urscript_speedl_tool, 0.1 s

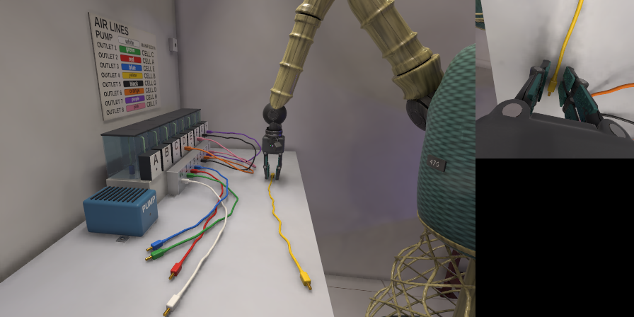R 137 355 979, 1 100 0, -98 1 22, 27. Base. Camera 379, 0 29 96, 100 -1 0

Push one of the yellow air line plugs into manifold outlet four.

speedl(in_tool([0.003, 0.002, 0.017, 0.00, 0.00, 0.00]), a=5)
rq_move(193)
set_base([0.000, 0.000, 0.00])
